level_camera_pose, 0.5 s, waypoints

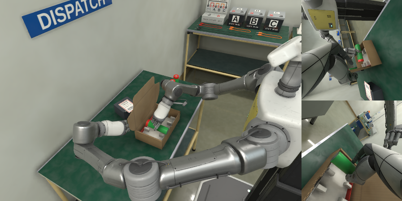R 9 837 748, -28 96 9, -48 -6 -87, 20, tips 14 25 134, 16 75 135, 7 48 68, -11 47 60. L -171 728 650, 4 62 79, -100 0 6, 17, tips 15 -28 134, 16 -74 135, 7 -47 80, -11 -43 71. Base. Camera 939, -2 65 76, 100 3 0
R502709437472596509452494413020t500500500i500500500m500500500r500500500 L457682413504562579400500506017t500500500i500500500m500500500r500500500 B500500500

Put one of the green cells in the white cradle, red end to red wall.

R496719438460591491455472415006t504523494i503477493 L457682413504562578400500506017m500500499
